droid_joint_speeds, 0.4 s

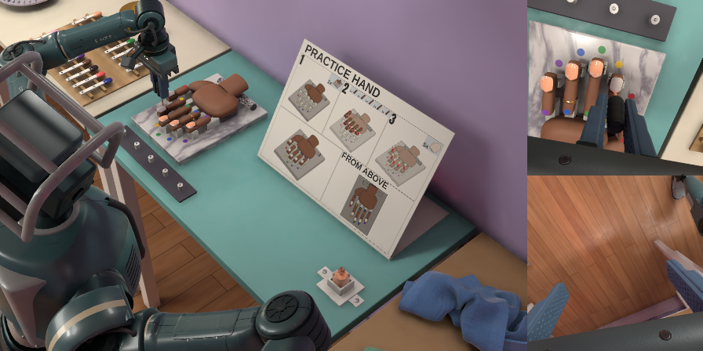R joints 117 28 68 110 65 90 38, 58 -589 950, 0 0 -100, 0 100 0, 110. L joints 94 89 -80 102 -87 105 -151, 360 490 896, -1 1 -100, -26 97 1, 18. Torso joints 250. Base. Camera 32 -912 2045, 27 65 -72, 91 -41 -3

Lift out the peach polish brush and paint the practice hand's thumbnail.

[0.00, 0.00, 0.00, 0.00, 0.00, 0.00, 0.00, 0.00, -0.03, 0.01, -0.02, 0.01, -0.01, -0.05, 0.00, 0.93, 0.000, 0.000, 0.000, 0.000]
